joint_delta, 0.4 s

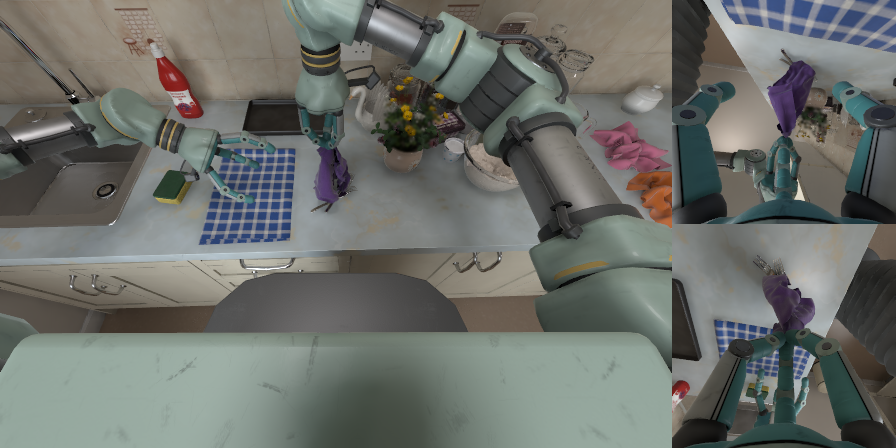R joints 88 7 -73 85 136 -135 -35, 504 23 1121, 1 -1 -100, -95 30 -1, 0, tips 0 -6 146, 8 5 147, -1 4 144. L joints 85 61 -100 100 -56 58 37, 475 180 1060, 0 -82 -57, 77 37 -53, 118, tips 0 67 147, 58 -34 147, -58 -34 147. Torso joints 465. Base. Head 0 60. Camera 94 2 1484, 50 0 -87, 0 -100 0

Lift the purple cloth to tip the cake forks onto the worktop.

R526510467506504545642550t500533474i461478459m533478463 L501500500499500502500501t500500500i500500500m500500500 B500500500
